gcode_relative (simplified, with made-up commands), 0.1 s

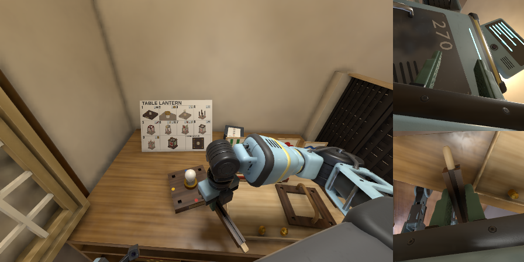R 330 -165 988, 0 -1 -100, 18 -98 1, 21. L 183 65 1080, -38 -64 67, 51 46 73, 52. Base. Camera 106 -26 1453, 78 -25 -57, -30 -95 0

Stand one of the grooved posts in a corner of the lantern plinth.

T1 G91 G1 X1.7 Y7.0 Z5.9 A0.2 B0.0 C-3.7 S0.0
T2 G91 G1 X8.6 Y-20.8 Z-9.5 A4.9 B-2.5 C2.4 S51.7
